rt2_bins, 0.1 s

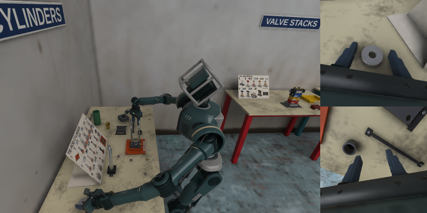R 438 -381 82, 0 0 -100, 70 -71 0, 52. L 707 284 26, 74 -41 -53, -49 -87 0, 68. Base. Camera 395 924 967, -11 -87 -48, -99 9 5

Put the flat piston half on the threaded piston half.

0 128 128 128 128 128 128 134 128 128 127 128 128 128 97 128 128 128
